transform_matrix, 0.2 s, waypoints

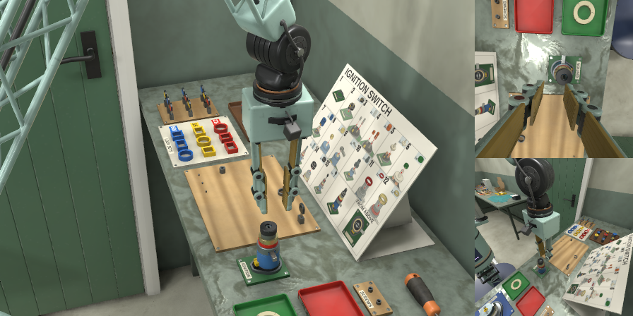R 616 289 162, 0 0 -100, -100 9 0, 38. Base. Camera 267 -676 938, 23 80 -55, 96 -28 -2
matrix: -0.090 -0.996 0.001 0.616 -0.996 0.090 0.004 0.289 -0.004 0.000 -1.000 0.162; gripper: 0.038
base: 0.000 0.000 0.000

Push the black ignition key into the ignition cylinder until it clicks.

matrix: -0.054 -0.999 0.001 0.659 -0.999 0.054 0.004 0.328 -0.004 -0.001 -1.000 0.158; gripper: 0.019
